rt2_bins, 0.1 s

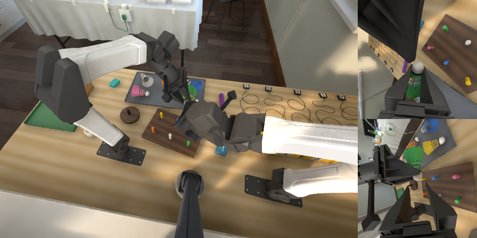R 225 51 184, 52 61 -60, -5 -68 -73, 40. L 261 74 162, 2 -64 -77, -21 75 -63, 25. Camera -94 16 630, 50 12 -86, 24 -97 0

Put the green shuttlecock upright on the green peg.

0 130 133 124 129 127 126 119 128 128 128 128 128 128 179
